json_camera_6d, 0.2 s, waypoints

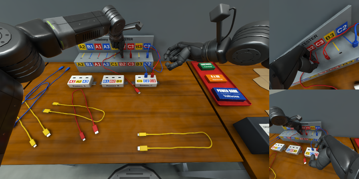R 116 -105 393, -70 43 57, 5 -76 64, 15, tips 17 26 106, 17 68 107, 6 43 74, -10 40 66, -21 39 60. L -75 -209 583, 1 64 77, 11 76 -64, 0, tips 14 -38 124, 16 -56 126, 6 -45 63, -10 -43 56, -22 -42 51. Base. Head 0 36. Camera 423, 0 -65 -76
{"right": {"position": [0.116, -0.105, 0.393], "rotation": [-0.708, -0.482, -0.516, 0.053, -0.764, 0.643], "gripper": 0.015, "thumb": [0.017, 0.026, 0.106], "index": [0.017, 0.068, 0.107], "middle": [0.006, 0.043, 0.074], "ring": [-0.010, 0.040, 0.066], "little": [-0.021, 0.039, 0.060]}, "left": {"position": [-0.075, -0.209, 0.583], "rotation": [0.994, -0.091, 0.064, 0.111, 0.763, -0.637], "gripper": 0.000, "thumb": [0.014, -0.038, 0.124], "index": [0.016, -0.056, 0.126], "middle": [0.006, -0.045, 0.063], "ring": [-0.010, -0.043, 0.056], "little": [-0.022, -0.042, 0.051]}, "base": [0.000, 0.000, 0.000], "head": [0.000, 0.627]}

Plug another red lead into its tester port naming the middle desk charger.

{"right": {"position": [0.116, -0.105, 0.393], "rotation": [-0.708, -0.483, -0.516, 0.053, -0.764, 0.643], "gripper": 0.015, "thumb": [0.016, 0.024, 0.106], "index": [0.017, 0.069, 0.108], "middle": [0.006, 0.043, 0.075], "ring": [-0.010, 0.040, 0.066], "little": [-0.021, 0.039, 0.059]}, "left": {"position": [-0.072, -0.201, 0.588], "rotation": [0.996, -0.070, 0.059, 0.092, 0.760, -0.644], "gripper": 0.001, "thumb": [0.017, -0.060, 0.116], "index": [0.020, -0.033, 0.116], "middle": [0.006, -0.045, 0.063], "ring": [-0.010, -0.043, 0.056], "little": [-0.021, -0.041, 0.052]}, "base": [0.000, 0.000, 0.000], "head": [-0.003, 0.627]}
